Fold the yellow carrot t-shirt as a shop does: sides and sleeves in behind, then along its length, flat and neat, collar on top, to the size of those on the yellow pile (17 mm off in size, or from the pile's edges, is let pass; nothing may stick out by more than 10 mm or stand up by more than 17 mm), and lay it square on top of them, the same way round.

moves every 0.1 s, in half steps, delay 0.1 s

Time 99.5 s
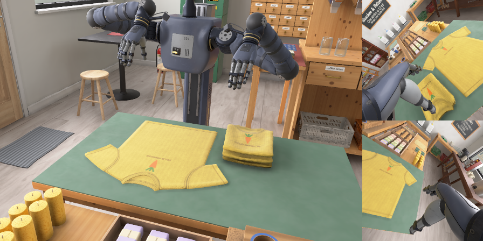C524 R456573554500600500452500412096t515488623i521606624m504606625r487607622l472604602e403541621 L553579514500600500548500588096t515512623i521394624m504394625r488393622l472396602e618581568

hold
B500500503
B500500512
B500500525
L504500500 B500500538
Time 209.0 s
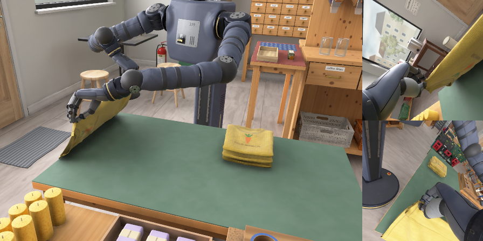C524 R448601561497600501596504471000t517546621i518560626m504554625r487550622l473552610e398572635 L419601469454585472588539473000t517451621i522439627m504450623r487450622l472448610e537565499

R556516484500500502500 L555516482503502497500t503476486
R556520484500500502500 L553518482505502497500
R556522484500500502500 L553520482505502497500e538504494
R554522484500500502500 L553524482503502497500
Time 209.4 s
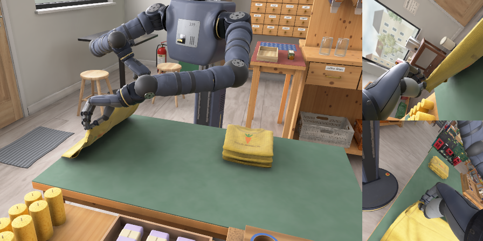C524 R461605557494600502595506471000t517546621i518560626m504554625r487550622l473552610e401576626 L432605465456587476589537473000t517451621i522439627m504450623r487450622l472448610e546567497

R554524484501500504500l500499500 L553524482503502497500
R554526484 L551526483503502497500
R552528485 L551526483503502497500
R552528485499502502500 L551528483503502497500
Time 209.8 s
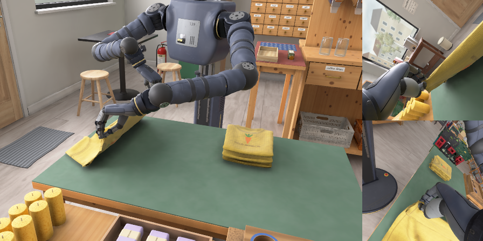C524 R473610553492600503595508471000t517546621i518560626m504554625r487550622l473551610e406580617 L444611461458588479589536472000t517451621i522439627m504450623r487450622l472448610e555569497

R552526485499500504500 L551526483503502497500
R552524485m500490495 L551526483503500495500
R552526485500500502500 L551526483503500497500
R552526487 L549526483504502499500
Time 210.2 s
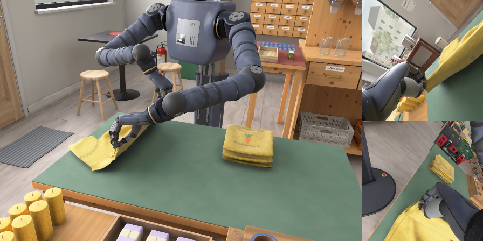C524 R483616550490599503595510471000t517546621i517560626m504554625r487550622l473551610e413583610 L454616458460589481590534472000t517451621i522439627m504450623r487450622l472448610e561572498

R550528487 L550528485504502499500
R550528485500500502500 L550528485504502499500e523504502
R552528485 L551528483504500499500
R552526485 L549528483503500497500
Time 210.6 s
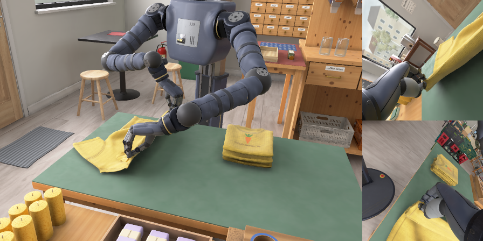C524 R494622547489599504595512471000t516546621i517560626m503553625r487550622l473551610e420587603 L465622455460590484589535472000t517451621i522439627m504450623r487450622l472448610e567574499

R550526485499500502500 L547528484503502497500
R546524486 L546524486504502499500
R544522487 L544524487
R542520487500500502500 L542520485504500499500
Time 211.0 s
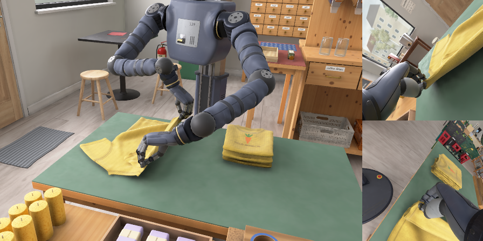C524 R506628543487599504595513471000t516546621i517560626m503553625r487550622l473551610e428590597 L477628451461591487590534472000t517451621i522439627m504450623r487450622l472448610e571576501

R541520490 L540520486504502499500
R539518490500502502500 L538518486504502501500
R536516489e528500480 L536518489
R534514489500500502500e520486474 L534514489504502501500m501506497
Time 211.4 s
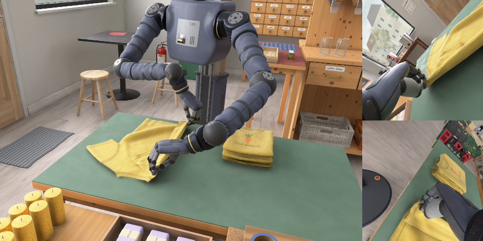C524 R514633541486599505594515471000t516546621i517560626m503553625r487550622l473551610e436592593 L486633448461591490589535472000t517451621i522439627m504450623r487450622l472448610e573578502

R532514490e517480471 L532514490
R532514490500500502500e521488476 L530514490504500501500
R529512491 L530512490504500501500
R527508493500500502500 L527510491
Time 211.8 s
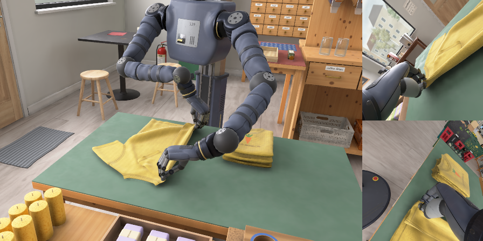C524 R522636538484599506594517471000t516546621i517560626m503553625r487550622l473551610e441589587 L493636446460591493589537473000t517451621i523439627m504449623r487450622l472448610e574578502

R518504497 L515506496502502500500
hold
L500500500500500500500
hold
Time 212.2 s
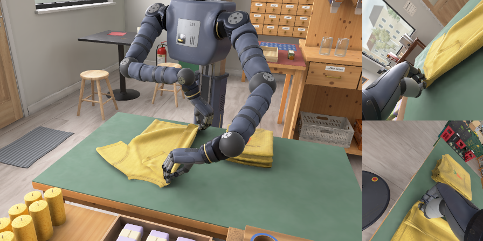C524 R524637537483598506594518471000t516546621i517560626m503553625r487550622l473551610e445589585 L496637445459591494588538472000t517451621i523439627m504449623r487450622l472448610e573579502

hold
R500502500498500500500 L503500497
L507500496
L507500496
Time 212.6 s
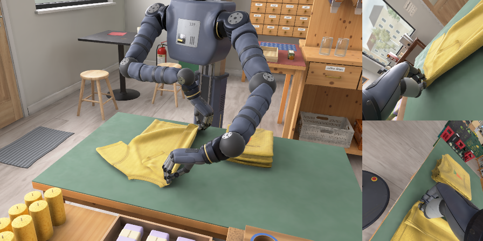C524 R524637537483598505594518471000t516546621i517560626m503553625r487550622l473551610e445589585 L496637445459591494588538472000t517451621i523439627m504449623r487450622l472448610e573579502

L507500496
R500502500 L507500496
L505500497t503476487
Rt502519491i503479492m502494497r500502500l500502500 L503500497t501484492i497520492m500503498r500498500l500498500
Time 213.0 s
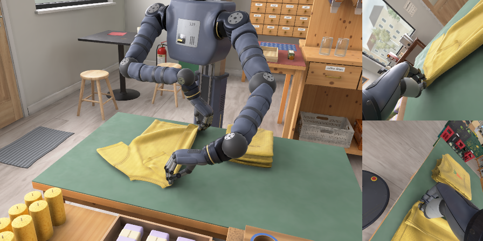C524 R524637537483598505594517471000t516546621i517560626m503553625r487550622l473551610e445589585 L498637444459591494588538472000t517451621i523439627m504449623r487450622l472448610e573579502

Rt500502499i503490496m501501499r500507500l500504499 L504498499t499501500i498510497m500497501r500494500l500495500
R502498501t498489503i503499499m501506501r501508500l500508500 Lt499514503i499502498m500491501r500490500l500491500
R504498501t497488503r500507500l500507500 L502498500t498515504i500503498m500492502r500493500l501494500
R504500499t497485502i501504499m500509500r500508500l500509500 L502500500t498518503i500498499m500488502r500492500l500494499
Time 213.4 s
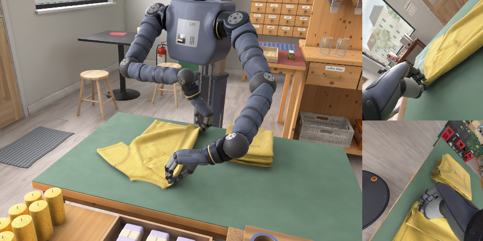C524 R525637537483598505594517471003t516540623i520558625m504557625r488557622l473557609e445589585 L499637444459591494588538472002t516459623i521441626m504444624r487443622l472442610e573578502

R504500499t499493501i500503500m500504500r500504500 L502500500t499509501m500494501l500494500
R504498499t500494500i500506500m500505500r500506500l500508500 Lt500506500i500494500m500494500r500494500l500492500
R504498499 L502498500t500502500m500498500
Rt500496500i500506500m500505500r500506500l500506500 Lt500504500i500495500m500496500r500495500l500494500
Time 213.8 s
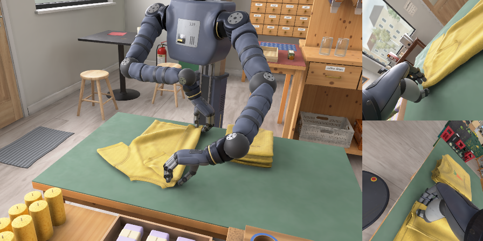C524 R526637537483598505594518471020t515529625i521564625m504564625r487564622l473566609e446589585 L499637443459591494588538472021t515472625i521436625m504435625r487435622l473434609e573578502

R502498500t500498500i500503500m500503500r500503500l500503500 L502496500t500503500
R502492500499500496500t500497500i500503500m500504500r500504500l500503500 L502492501499500496500t500503500i500497500m500497500r500497500l500497500
R500484500499500494500t500497500i500502500m500503500r500503500l500503500 L502484501499500494500t500503500i500497500m500497500r500497500l500497500
R499474502499500494500i500502500 L502474501499500494500l500498500
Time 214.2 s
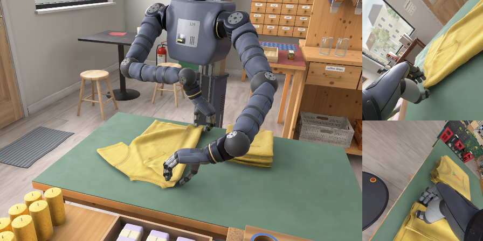C524 R526636537485599505594516471028t515526625i521568625m504569625r487569622l473571609e446589585 L500636443461592494589536472029t515475624i521432625m504431626r487431622l473429609e574578502

R500466502499500494500t500497500i500503500m500502500r500502500l500503500 L504468501499500494500t500502500i500498500m500498500r500498500l500498500e521476493
R500460502499500494500i500502500e483478490 L504462501499500494500
R501460504499500494500l500501500e478466485 L504460501499500494500i500499500
R499476502e485474489 L502474501
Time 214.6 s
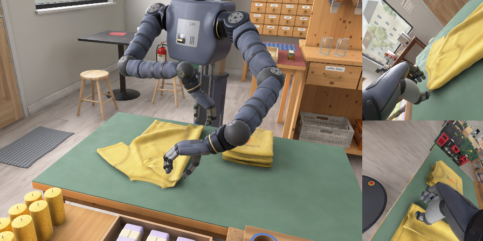C524 R526629537489599504595512471033t514523625i521571625m504571625r487571622l473574609e443587584 L500630443465593493590532472033t515477624i521429625m504429626r487429622l473427609e579573501

R500492500
hold
hold
R490500502 L488500509500502498500
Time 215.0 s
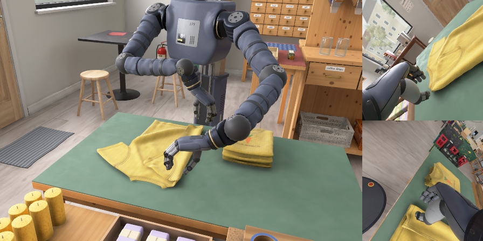C524 R526626537490599503595510470034t514522625i521571625m504571625r487572622l473574609e441584583 L501626444466594492591531472033t515477624i521429625m504429626r487429622l473426609e580571501

R479500507500500498500 L474500519500504498500
R472500511 L463498526497504497500
R470500512499500496500 L460498529497506497500
R468500512499500496500 L455498534497506497500
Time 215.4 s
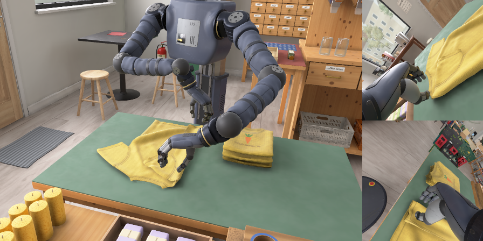C524 R522626539491600503595509470034t514522625i521571625m504571625r487572622l473574609e438584585 L495626448468594492591528469033t515477624i521429625m504429626r487429622l473426609e580572500

R462502514499500496500 L448500538497508495500
R456502515499500496500 L439500545496510493500
R449502517499500496500t501501500i500499500m500499500r500499500l500499500 L431498551496510493500e471494491
R445500520499500494500 L424498557496510493500
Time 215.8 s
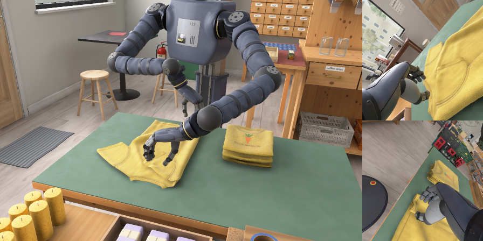C524 R515626541494600502595506470034t514522625i521571625m504571625r487572622l473574609e430585591 L485627455471595492590524463033t515477624i521429625m504429626r487429622l473426609e576572500

R441502521499500494500 L420498558496510493500
R440502522499500494500 L417498563496512493500
R438502522499500494500 L416498565496512491500
R438502522499500494500 L417498563496512491500e433492495
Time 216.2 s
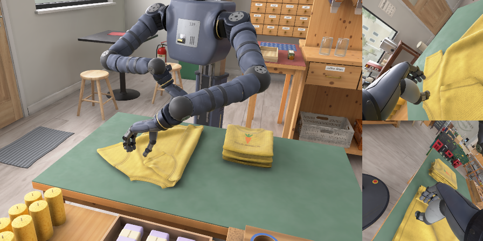C524 R501627546499600500595501470032t515523625i521570625m504570625r487571622l473573609e420585601 L466626469477597491587517454033t515477624i521429625m504429626r487429622l473426609e566572498

R440502522499500496500 L418500560496512493500e429490498
R443500521499500496500 L424500557496512493500
R449502519499500496500t500501500l500499500 L431498553496510493500
R455502518499500496500i500499500m500499500 L438498547497508495500
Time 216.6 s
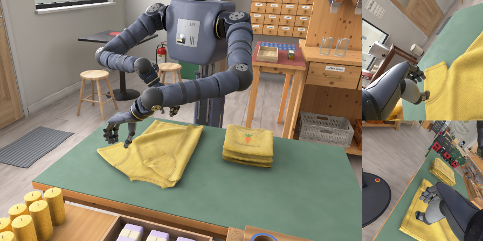C524 R488627551503600499595497470032t515523625i521570625m504570625r487571622l473573609e411584613 L449626482482598490584510446033t515477624i521429625m504429626r487429622l473426609e551571498

R460500514499500496500 L445500541497508495500
R466500511501500496500 L453498535497508495500
R470502510r500499500 L460498531497506497500
R473502509500500498500 L465500525497504497500
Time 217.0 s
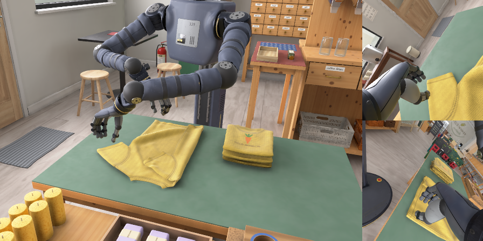C524 R480627554506600498595494470030t515524625i521569625m504569625r487571622l472572609e407583622 L437626491486598489581505441033t515477624i521429625m504429626r487429622l473426609e538570501

R479500507 L471500522500504498500
R487500505 L483498513
hold
L502500500
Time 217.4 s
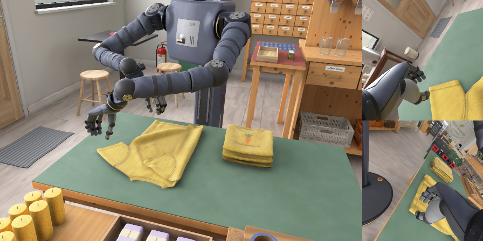C524 R476627555506600498595493470030t515524625i521569625m504569625r487570622l472572609e405582626 L432626494487598489580504440033t515477624i521429625m504429626r487429622l473426609e531570503

hold
L502502500
R501506498 L505508495501506498500
R503514495 L512516491505510495500
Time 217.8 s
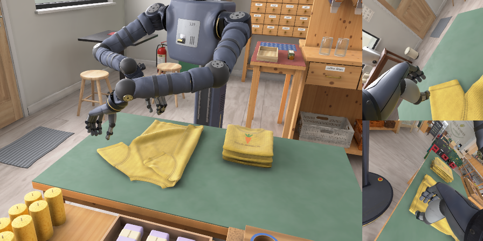C524 R476628555506600498595493470030t515524625i521569625m504569625r487570622l472572609e405582626 L432627494487598489579504439033t515477624i521429625m504429626r487429622l473426609e531570503

R504518493 L514520492507512494500
R503516495 L514520492507512494500
R503516495 L513518493505512495500
R501516498 L509516494505512497500
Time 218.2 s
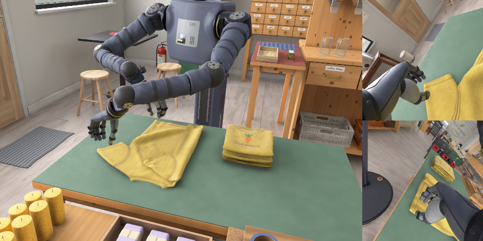C524 R477631554506600498595493470030t515524625i521569625m504569625r487570622l472572609e406584625 L436631492490599494574504433033t515477624i521429625m504429626r487429622l473426609e528571505

R501514498 L505518495507512494500
R500514498 L503518497507510494500
R500516498 L502516500503506497500
R500516500 L502516500
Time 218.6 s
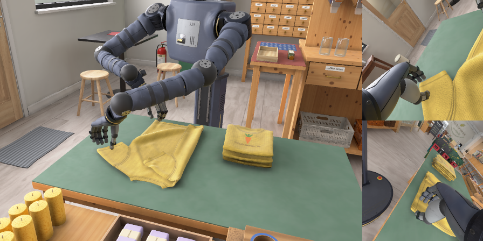C524 R477635553506600498595493470030t515524625i521569625m504569625r487570622l472572609e407585624 L437635492493600500568504427033t515477624i521429625m504429626r487429622l473426609e521571508

R502514501 L502516501
R502514500 L500514500
R500516500 L498514500
R500514500 L500514500
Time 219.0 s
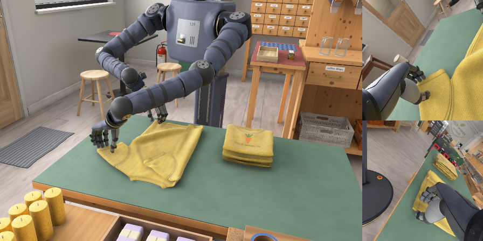C524 R477638553506600498595493470030t515524625i521569625m504569625r487570622l472572609e408586625 L437638492493600500568504427033t515477624i521429625m504429626r487429622l473426609e519572510

R500508502 L500510500
hold
R500502500
Lt501501500
Rt500501500i500501500r500498500l500497500 Lt501500500m500501500r500502500l500502500
Rt500506499i500498500m500498500r500494500l500494500 L502504500t501494499i500502500m500502499r500506500l500506500
